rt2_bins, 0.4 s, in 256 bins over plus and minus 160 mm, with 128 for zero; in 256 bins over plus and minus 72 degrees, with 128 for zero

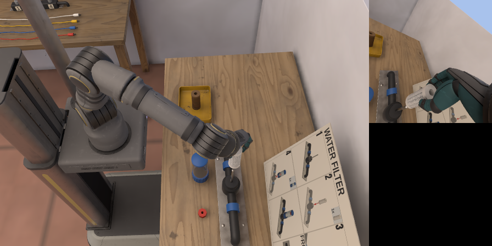R 466 -157 262, 0 0 -100, 79 61 0, 26, tips 13 19 104, 18 57 105, 3 57 105. Base. Camera 364 -583 1053, -4 55 -83, 100 -2 -6

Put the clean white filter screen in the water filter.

0 128 127 127 129 128 127 220 128 128 128 128 128 128 128 128 128 128 128 128
